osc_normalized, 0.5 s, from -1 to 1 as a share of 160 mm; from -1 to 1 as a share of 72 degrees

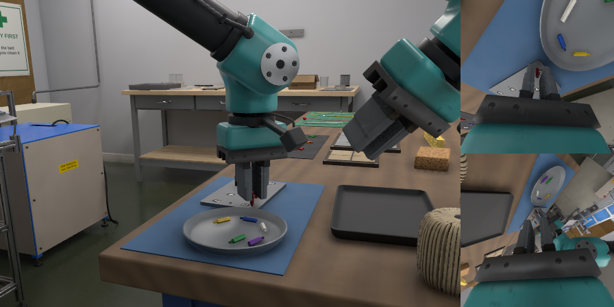R 693 -192 138, -13 67 -73, -79 38 49, 14. L 732 -8 33, 0 0 -100, -84 54 1, 13. Camera 249 -349 224, 77 60 -22, 62 -79 -2

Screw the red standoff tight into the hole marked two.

[0.000, 0.000, 0.000, 0.000, 0.000, 0.000, 0.71, 0.000, 0.000, 0.000, 0.003, -0.006, 0.794, 0.72]
